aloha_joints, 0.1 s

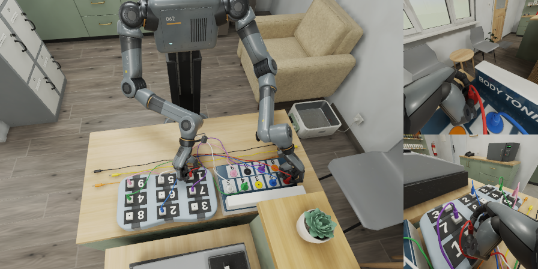R joints 29 16 -46 84 -10 -78 127, 656 -70 80, 44 33 -83, 49 -87 -8, 9, tips 18 28 108, 26 64 109, 6 44 73, -13 40 65. L joints 34 33 -32 66 10 -59 106, 743 331 72, 39 -27 -88, -45 -89 8, 4, tips 16 -32 107, 25 -59 109, 6 -45 63, -14 -43 56. Torso joints 768. Base. Camera 1006 -110 945, -53 12 -84, 18 98 3
[0.599, 0.569, -0.556, 1.146, 0.168, -1.030, 1.846, 0.04, 0.016, -0.032, 0.107, 0.025, -0.059, 0.109, 0.006, -0.045, 0.063, -0.014, -0.043, 0.056, 0.511, 0.287, -0.808, 1.465, -0.178, -1.369, 2.218, 0.10, 0.018, 0.028, 0.108, 0.026, 0.064, 0.109, 0.006, 0.044, 0.073, -0.013, 0.040, 0.065, 0.768, 0.000, 0.000, 0.000]

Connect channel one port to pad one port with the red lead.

[0.581, 0.597, -0.555, 1.199, 0.182, -1.054, 1.848, 0.12, 0.017, -0.026, 0.108, 0.026, -0.065, 0.109, 0.006, -0.044, 0.068, -0.014, -0.042, 0.061, 0.496, 0.300, -0.802, 1.507, -0.180, -1.390, 2.209, 0.11, 0.017, 0.028, 0.108, 0.026, 0.065, 0.109, 0.006, 0.044, 0.075, -0.013, 0.040, 0.067, 0.770, 0.000, 0.000, 0.000]
